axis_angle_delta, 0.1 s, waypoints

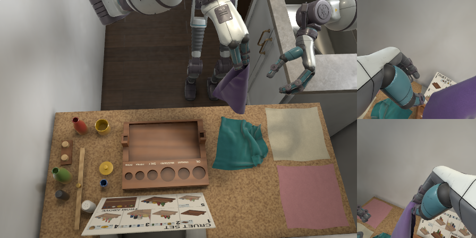R 767 -100 593, 22 38 -90, 96 10 27, 0, tips 19 46 153, 30 60 154, 6 62 154. L 731 68 425, 43 -76 -48, -87 -49 -1, 42, tips 22 -27 153, 30 -90 155, 6 -89 155. Base. Camera 1215 -303 1214, -40 4 -91, 3 100 3

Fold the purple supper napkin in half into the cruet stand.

right position: 0.1 -0.2 0.1; rotation: -0.47 -0.52 0.71 6.5; thumb: 0.4 1.4 -0.4; index: -0.1 -0.7 -0.3; middle: 0.0 -0.2 -0.1
left position: 0.0 0.0 0.0; rotation: 0.40 -0.56 -0.73 0.8; gripper: 4.3; thumb: 0.0 0.1 0.0
base: 0.1 0.0 0.0
